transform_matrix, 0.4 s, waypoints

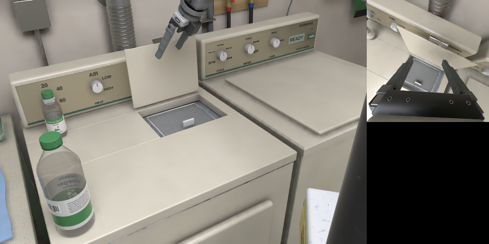R 554 540 187, 24 53 -81, 92 -39 2, 77. Camera -312 225 494, 81 27 -52, 29 -96 -5
matrix: 0.305 0.921 0.242 0.554 0.753 -0.389 0.530 0.540 0.583 0.020 -0.812 0.187; gripper: 0.077

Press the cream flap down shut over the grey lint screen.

matrix: 0.505 0.769 0.391 0.578 0.615 -0.639 0.462 0.563 0.606 0.007 -0.796 0.217
